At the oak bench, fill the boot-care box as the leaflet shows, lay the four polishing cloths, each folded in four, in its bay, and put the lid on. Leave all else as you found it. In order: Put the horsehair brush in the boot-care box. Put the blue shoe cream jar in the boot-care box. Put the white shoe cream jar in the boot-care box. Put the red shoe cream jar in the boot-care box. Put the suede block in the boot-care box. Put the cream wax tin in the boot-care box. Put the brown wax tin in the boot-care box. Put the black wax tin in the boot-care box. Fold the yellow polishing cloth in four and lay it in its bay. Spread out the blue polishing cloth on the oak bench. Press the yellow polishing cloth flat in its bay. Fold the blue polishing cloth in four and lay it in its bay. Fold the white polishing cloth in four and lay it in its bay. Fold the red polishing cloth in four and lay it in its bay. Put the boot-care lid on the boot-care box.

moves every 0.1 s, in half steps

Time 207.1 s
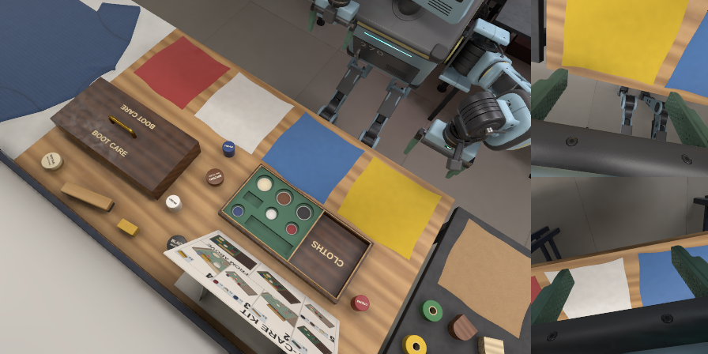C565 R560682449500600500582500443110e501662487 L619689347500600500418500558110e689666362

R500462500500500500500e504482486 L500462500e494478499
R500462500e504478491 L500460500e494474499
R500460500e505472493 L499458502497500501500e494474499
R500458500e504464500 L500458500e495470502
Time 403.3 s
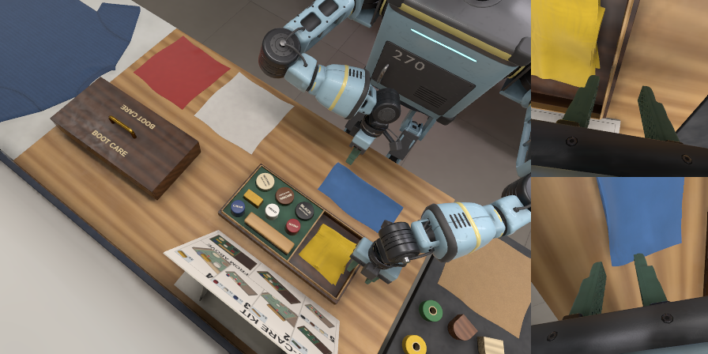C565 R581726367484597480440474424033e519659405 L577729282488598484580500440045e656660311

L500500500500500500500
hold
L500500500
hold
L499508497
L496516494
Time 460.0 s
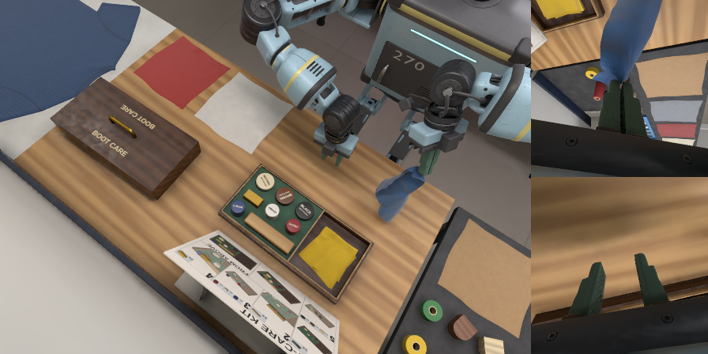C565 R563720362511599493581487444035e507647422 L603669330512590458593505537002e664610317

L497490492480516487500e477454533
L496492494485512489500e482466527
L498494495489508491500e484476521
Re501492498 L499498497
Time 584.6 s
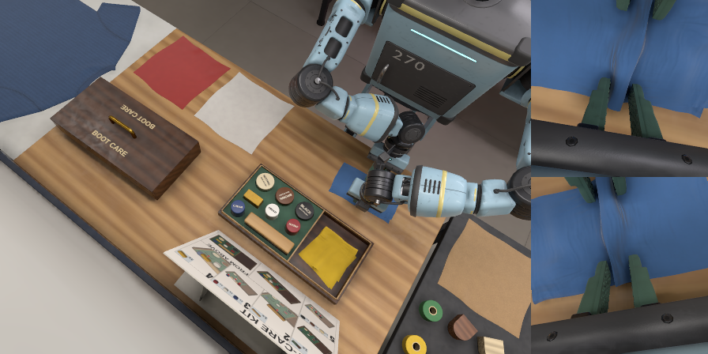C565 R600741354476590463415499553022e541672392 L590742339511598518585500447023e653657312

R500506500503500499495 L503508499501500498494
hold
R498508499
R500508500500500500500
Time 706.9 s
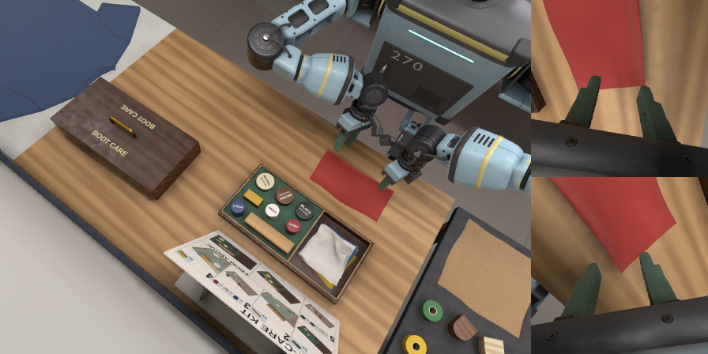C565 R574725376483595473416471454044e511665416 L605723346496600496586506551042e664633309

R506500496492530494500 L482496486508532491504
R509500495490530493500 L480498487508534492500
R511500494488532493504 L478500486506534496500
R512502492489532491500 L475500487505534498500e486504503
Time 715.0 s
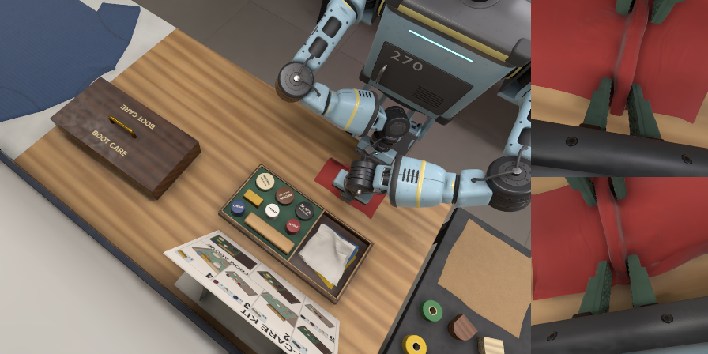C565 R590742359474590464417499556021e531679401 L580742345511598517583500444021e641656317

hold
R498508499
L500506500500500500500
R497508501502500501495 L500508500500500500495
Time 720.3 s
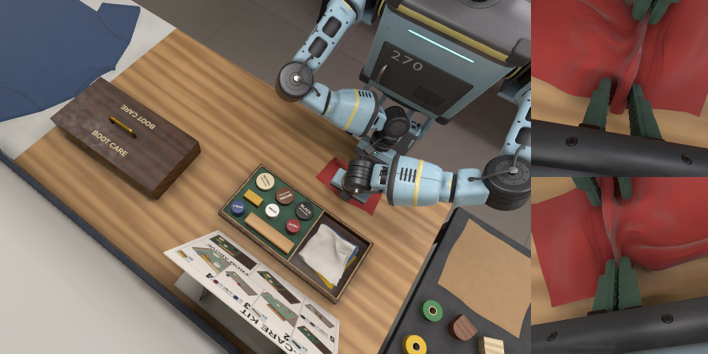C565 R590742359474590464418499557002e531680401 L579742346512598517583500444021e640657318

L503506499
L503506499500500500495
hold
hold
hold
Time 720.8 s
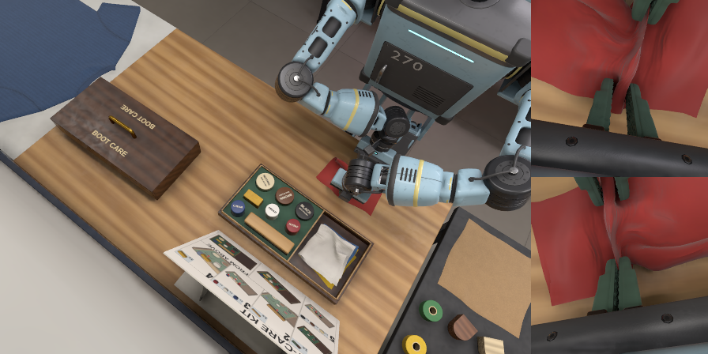C565 R590742359474590464418499557002e531680401 L579742346512598517583500444016e641657318

L501506498500500500496
hold
hold
hold
L503508499500500500495
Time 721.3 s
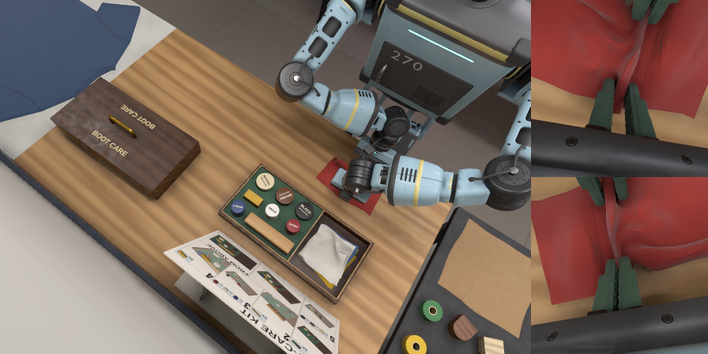C565 R590742359474590464418499557002e531680401 L579742346512598517583500444012e641657318

hold
L500506500
hold
L501506498502500501494
hold
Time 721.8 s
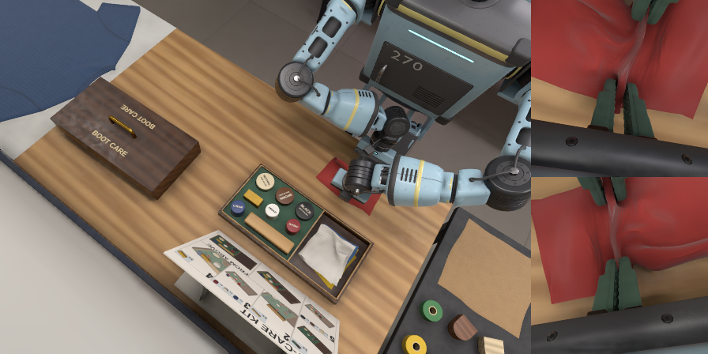C565 R590742359474590464418499557002e531680401 L579742346511598517583500444011e641657318

L500506500500500500494
L500508500501500498494
L500508500500500500495
L501508498500500500500
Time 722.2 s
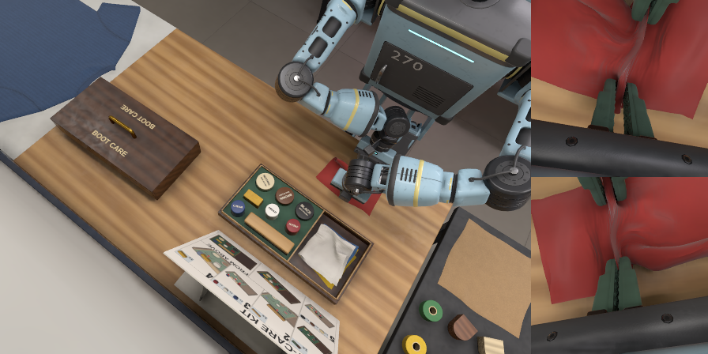C565 R590742359474590464418499557002e531680401 L579742346511598517583500444011e641657318

hold
hold
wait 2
L500506500500500500504
L500504500500500500510
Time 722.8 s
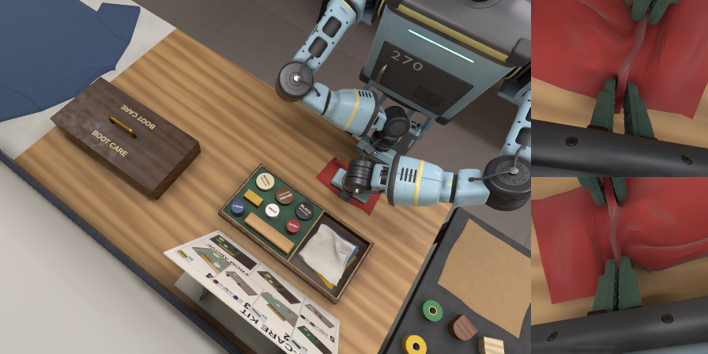C565 R590742359474590464418499557002e531680401 L579742346512598517583500444012e641657318

L501502498
L501498498500500500495
L500496500
L499494502500500500504
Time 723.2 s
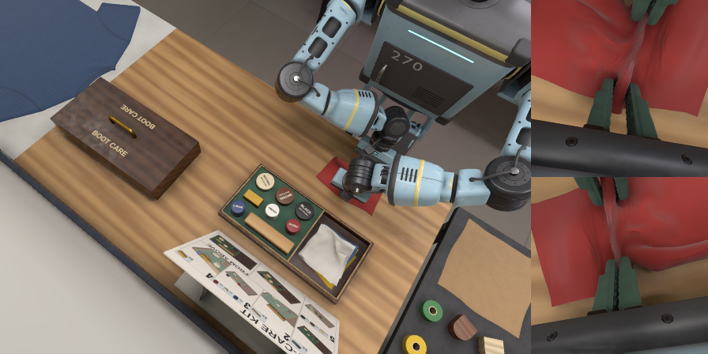C565 R590742359474590464418499557002e531680401 L579742346512598517583500444017e641657318

L499496502
L498498504500500500507
L496498505
L496500505502500501504
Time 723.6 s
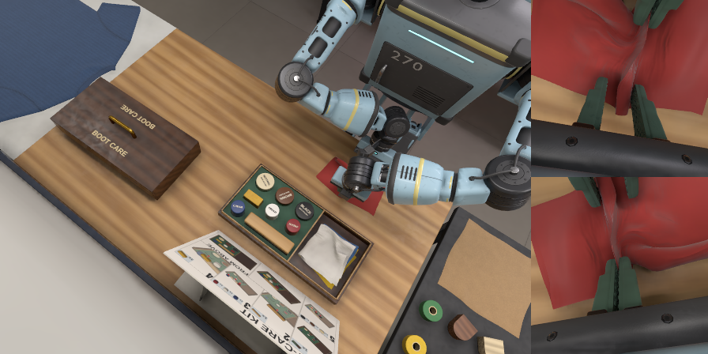C565 R590742359474590464418499557002e531680401 L579741347512598517583500444028e640656318

L497502503
L499502502
L499500502
hold
hold
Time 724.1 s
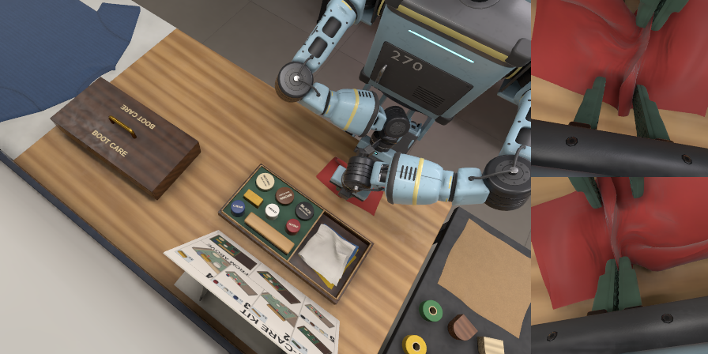C565 R590742359474590464418499557002e531680401 L578741347511598518583500444032e640657318

L502502501501500498503
L504502502503500497506
L507504503
L507504503503500499500
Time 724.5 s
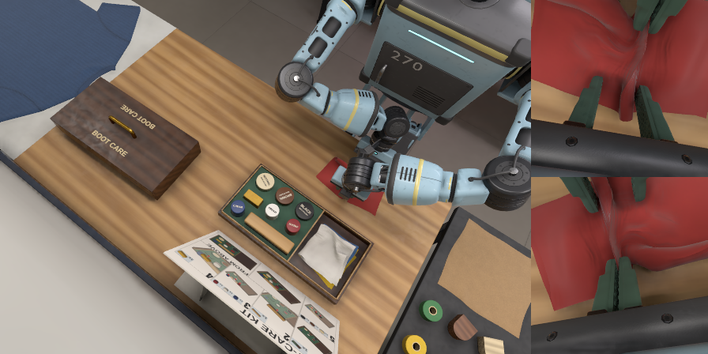C565 R590742359474590464417499557002e531680401 L579741348513597519583500444038e641657318

L505504502503500499500
L504504502
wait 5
L500502500
L500504500
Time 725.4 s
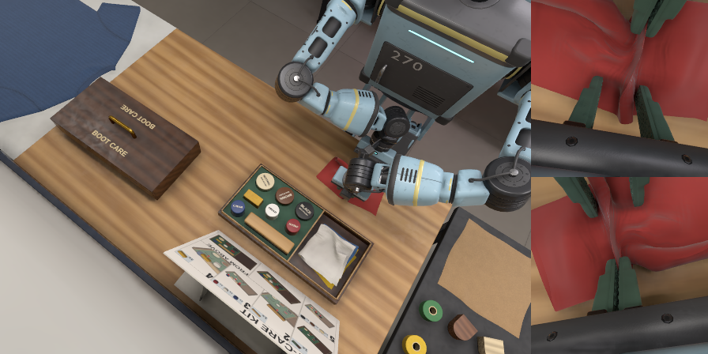C565 R590742359474590464418499557002e531680401 L580742348513597520583500444038e641658318

L501508503
L501510503
hold
L502508501
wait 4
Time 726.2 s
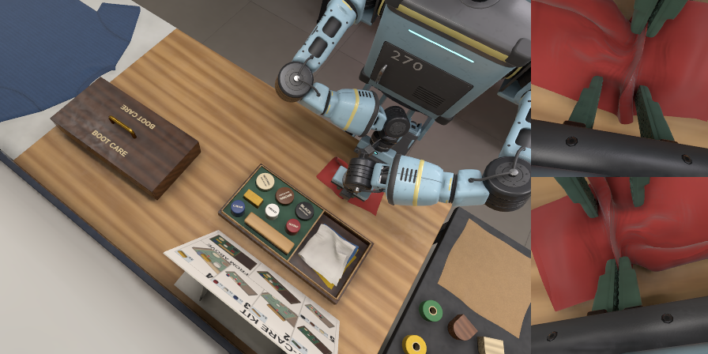C565 R590742359474590464418499557002e531680401 L580742348513597520583500444038e641658318

L502506501501500498496
hold
hold
hold
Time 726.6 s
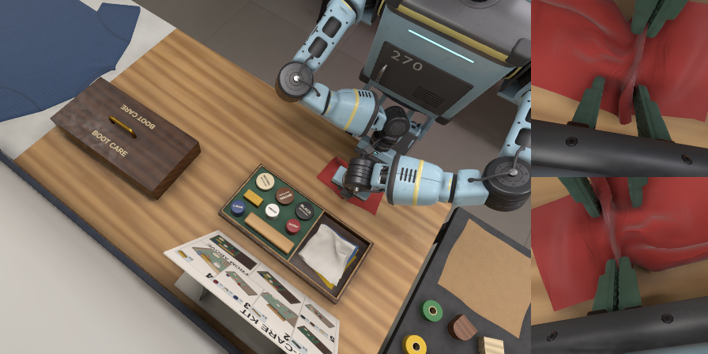C565 R590742359474590464418499557002e531680401 L580742348513597520583500444034e641658318

L502508501500500500495
hold
hold
hold
L502508501501500498496
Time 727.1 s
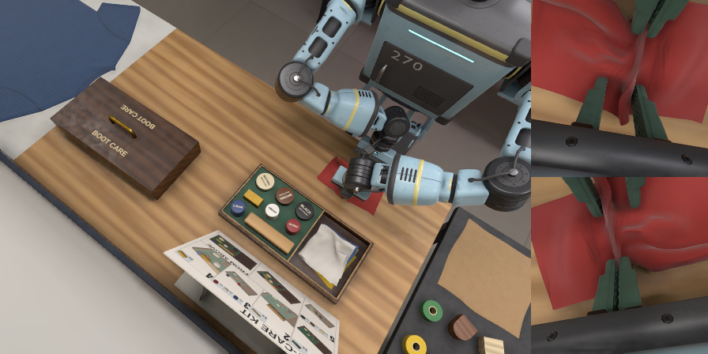C565 R590742359474590464418499557002e531680401 L580742348513597520583500444029e641658318

hold
hold
hold
L503506499500500500495
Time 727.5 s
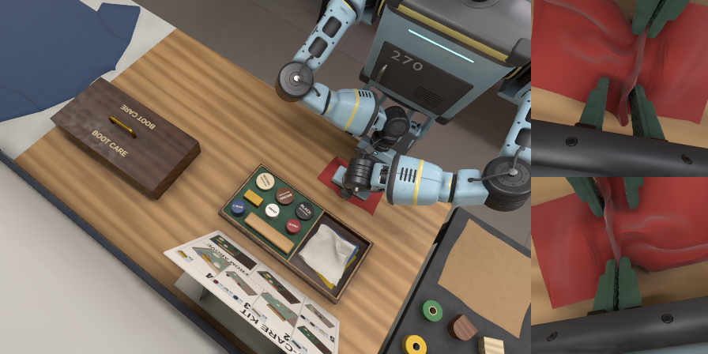C565 R590742359474590464418499557002e531680401 L580742348513597520583500444021e641658318

hold
L503508499
hold
L502508501501500498495
hold
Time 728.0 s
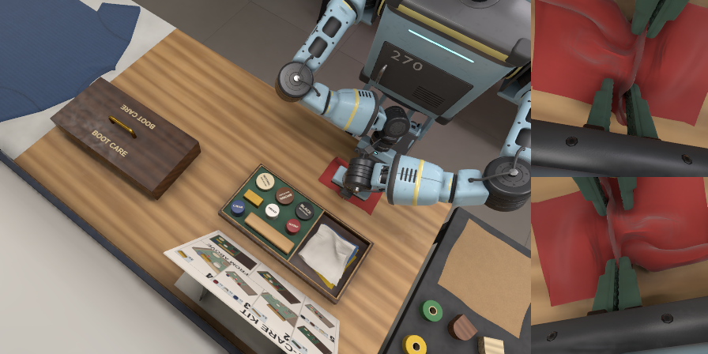C565 R590742359474590464418499557002e531680401 L580742348513597520583500444016e641658318

hold
hold
L503508499500500500496
hold
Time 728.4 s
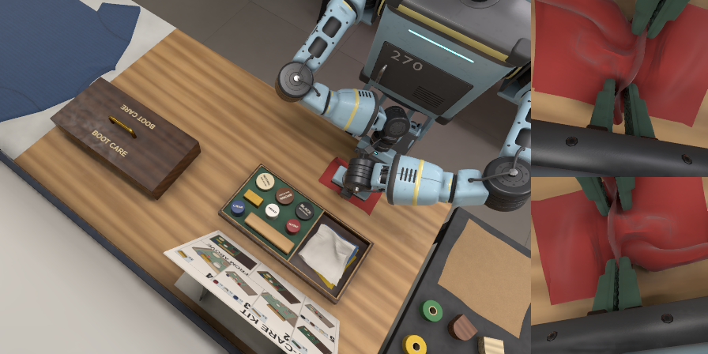C565 R590742359474590464418499557002e531680401 L580742348513597520583500444012e641658318

hold
hold
L503508499501500498497
L503508499501500498497
L502508501500500500497
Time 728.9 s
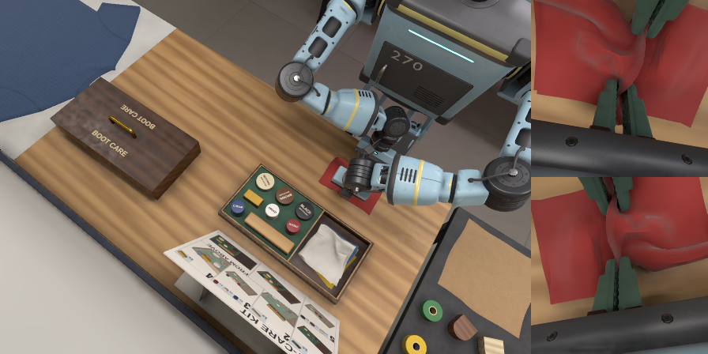C565 R590742359474590464418499557002e531680401 L580742348513597520583500444009e641658318

hold
L500508500
hold
hold
hold
hold
hold
hold
hold
hold
hold
hold
hold
hold
hold
L500506500
hold
L500508500
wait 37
R500502500 L500502500
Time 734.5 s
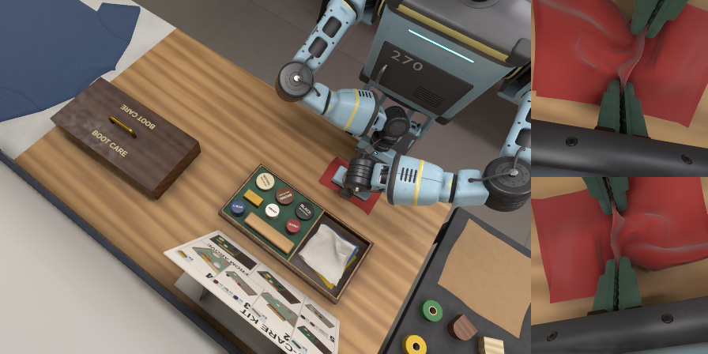C565 R590741359474590464418499557002e531680401 L580742348513597520583500444003e641658318

R498494499 L500494500
R498484499 L500484500
R500478500 L500478500
R500476500 L502476501
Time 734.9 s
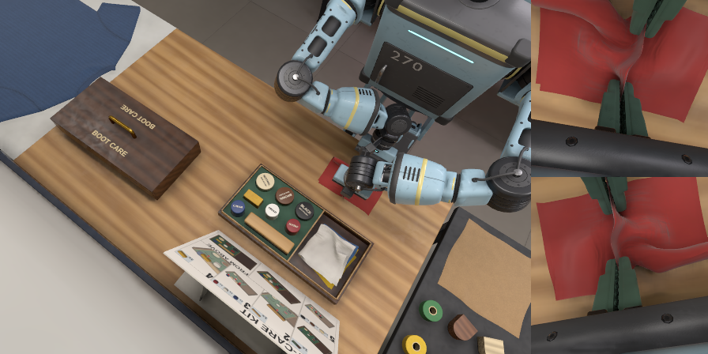C565 R590739359474590464417499556002e531678400 L580739348513597520583500444003e642657317

R500476500 L501476503
R500476500 L500476500
R500478500 L498478499
R500476500 L500476500
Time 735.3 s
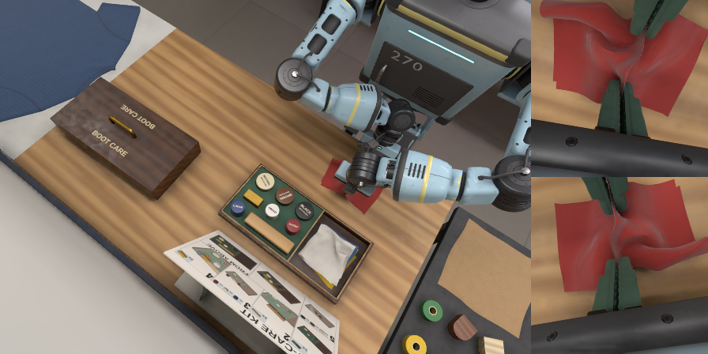C565 R590732359475590464417499556002e530676400 L580733348513597520583500444003e642654316

R500478500 L500478500
R498482499 L500482500e500484500
R500488500 L500488500
R500494500 L500494500
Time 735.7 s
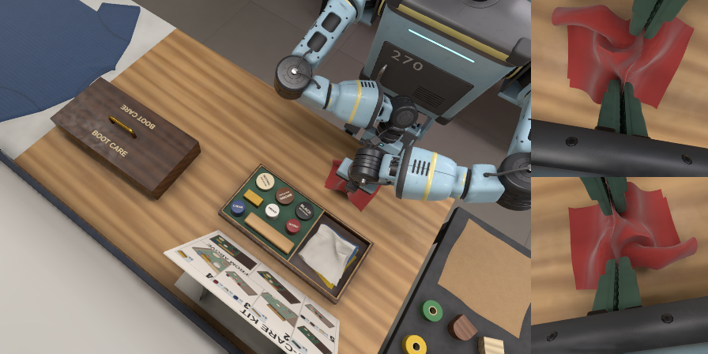C565 R590729359475590464417499556002e530674399 L580729348513597520583500444003e643651316

hold
L500500500
hold
R500498500 L500498500
R498486499500498500500 L500486500500498500500
R498472499500496500500 L499472497500496500500
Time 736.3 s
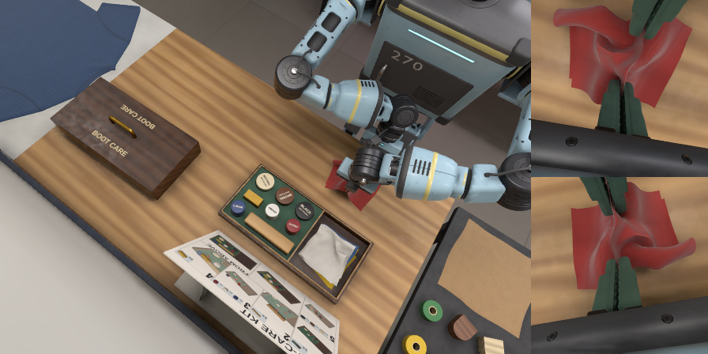C565 R590727359475590464417499556002e529673399 L580728348513597520583500445003e643650316

R496460498500494500500 L500458496500492500500
R495450498500492500500e488464497 L502450496500492500500
R493446495500492500500 L499446493500492500500
R492448492500490500500 L500448489501490498500e511468496
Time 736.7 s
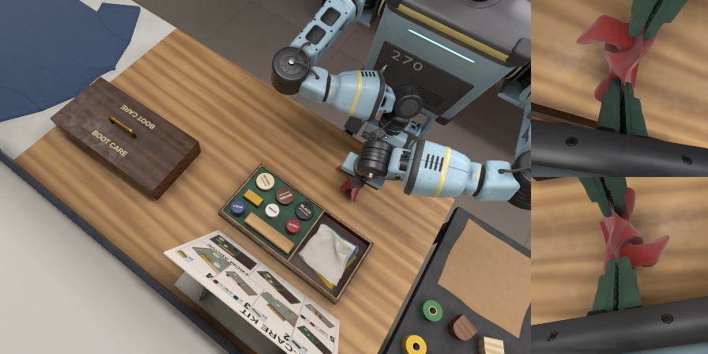C565 R589717358477590463414499551002e527666399 L580717347512597520586500449003e645644315

R492454488500484500500 L500454485500484500500e516470494
R490462483499478502500 L500462480499478502500e518478493
R487472479498474504500 L500470474499472502500e521484492
R488478477497470503500 L499476471499470502500e526484492
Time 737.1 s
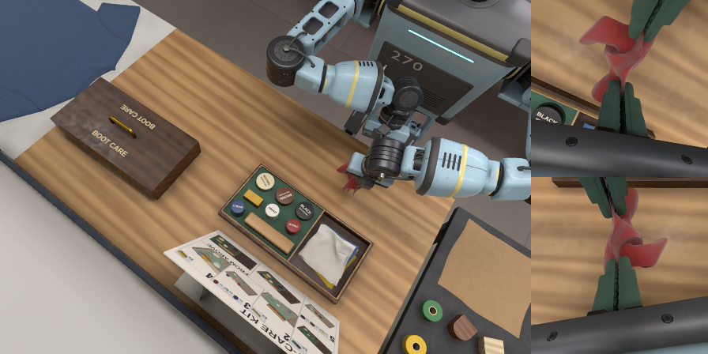C565 R587709356481590460408499540002e523659401 L580709344508597521592501461003e649639313

R485480474497468503500 L501480468499468502500e526486492
R484480471497468503500 L500480465497468503500e523486493
R486482472497468501500 L500482465497468503500e523488493
R486482472499468502500 L501484468499470502500e522488494
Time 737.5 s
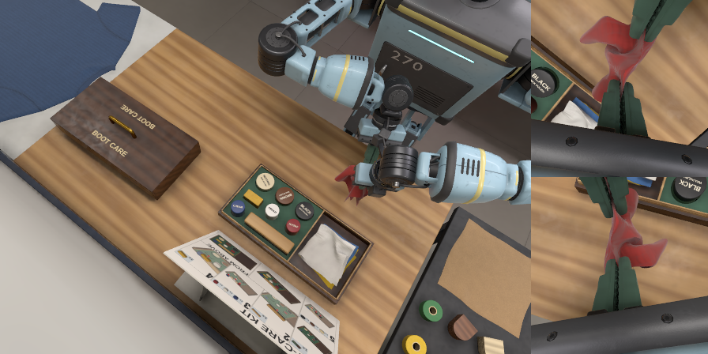C565 R584704349491588454401497514002e517655406 L580704336500598521599502487003e655636311

R488484477498474504500 L501486472499476502500
R491490485497482501500 L500490480499482502500
R496496494 L501496492
R499498497500498500500 L499498497
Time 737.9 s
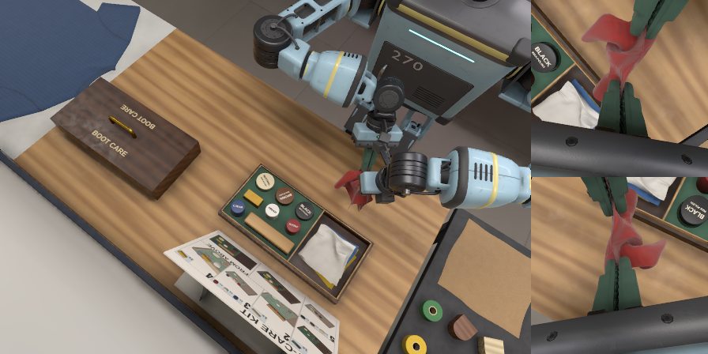C565 R581701346497588452400497500002e515653409 L580702331496598521600503501003e658635310

L500500500498500499500
hold
L500500500500500500500
L500500500
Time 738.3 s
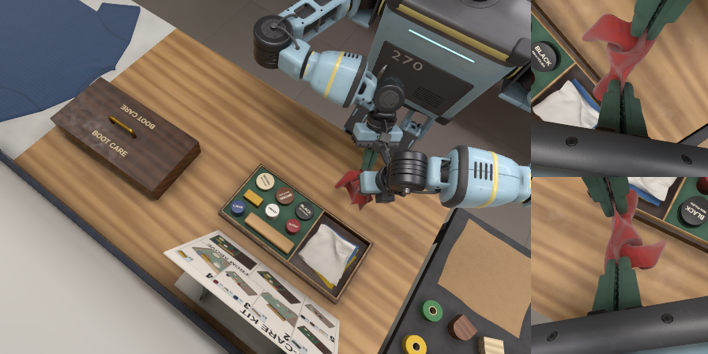C565 R581701346497588452400496499002e515652408 L580702331497598520600503501003e658634311

hold
hold
hold
hold
hold
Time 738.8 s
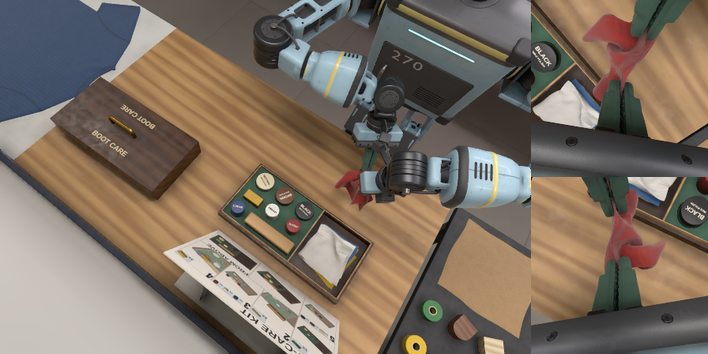C565 R582701346497588452400496500002e515652408 L580702331496598520600503501003e658634311

R494500489499490502500 L499500487499490502500
R488498473498482504500 L497498472498482504500
R481498459498474505500 L495496461498474505500
R477498453498468505500 L494496454498468505500
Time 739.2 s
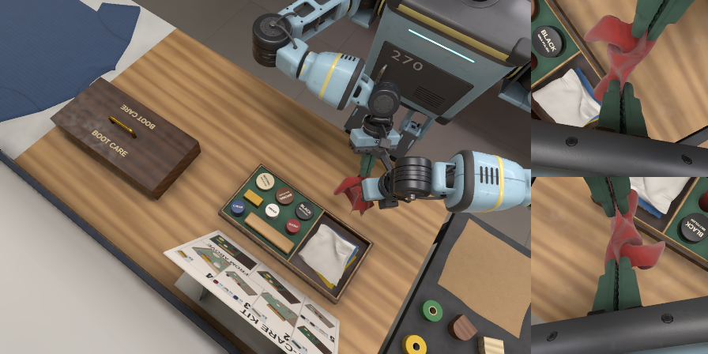C565 R579701340501587451401494487002e514652409 L579701326492598518599506514003e660635310

R476496450498466505500 L495496447498466505500
R474496449495466507500 L495496447497466507500e512492497
R476498450495466507500 L492498448495466507500
R473498451497466507500 L489496450495466507500
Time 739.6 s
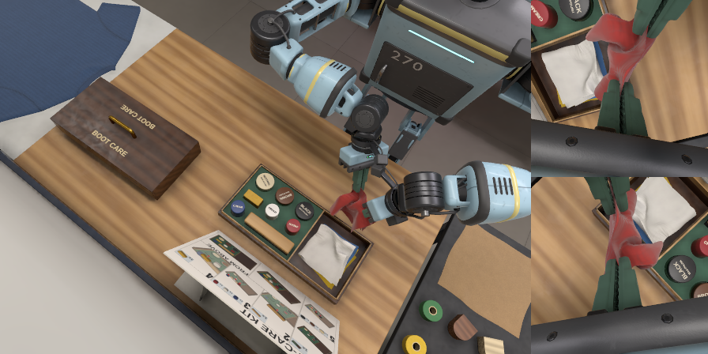C565 R573700329510586451408489462002e513651411 L578701314483598513592511539003e663634309

R469498447496466509500 L486498452496468509500
R466500444495466511500 L482498451495468511500
R464502443494468513500 L480500452494468513500
R461500444494470513500 L477500453496468514500e500498500
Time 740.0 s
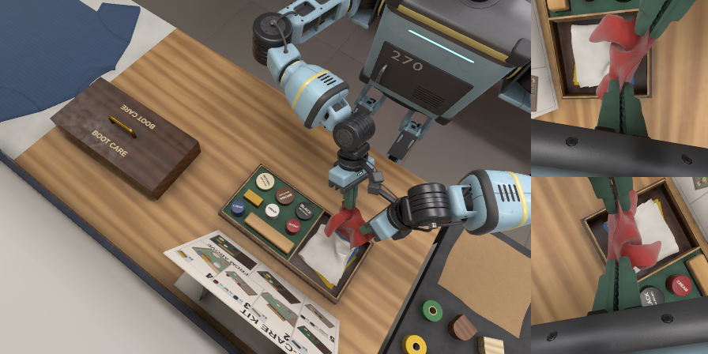C565 R566700317516586451421481441002e515651408 L574700304473596504578519560003e664634309

R460500446496468514500 L478500455497470512500
R461502444496468514500 L477498453495468511500
R461502444494468513500 L477500453494468513500
R460504446494470513500 L474502454494472513500
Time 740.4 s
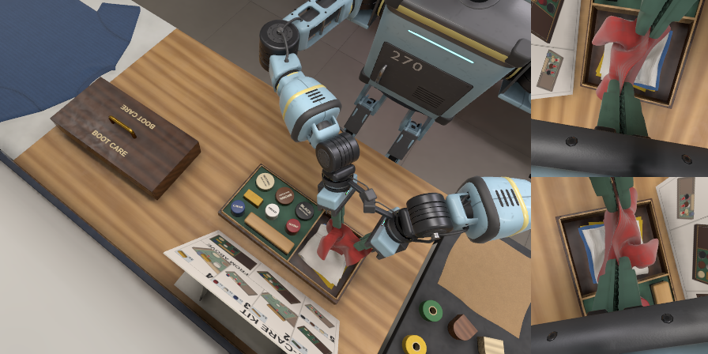C565 R557700305519586453440473425002e519652403 L568700294464593494559527576003e663635309

R459504443493480512500 L470504450493480510500
R458506442493490510500 L465504445492490508500e468514508
R457508444492496509500 L461506444492496508500e460516511
R455508443492496509500 L459506443490496509500
